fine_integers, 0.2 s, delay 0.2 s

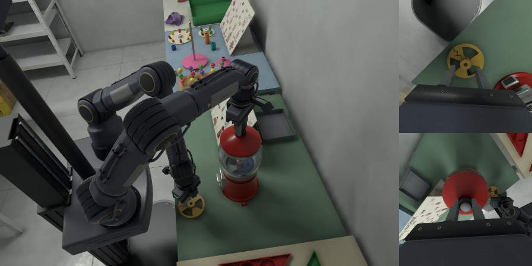R 531 -86 374, 0 0 -100, -78 -63 0, 29. L 303 -116 68, 0 -1 -100, 82 57 0, 48. Base. Camera 299 -638 1050, 11 65 -75, 96 -27 -10
53098,-8595,37435,-28333,13530,1,2884,30320,-11585,6773,14531,27826,-86,4761,0,0,0

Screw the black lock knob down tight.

53083,-8515,37454,-20327,23950,11,1851,30321,-11574,6776,14529,27824,-90,4761,-8,-3,6
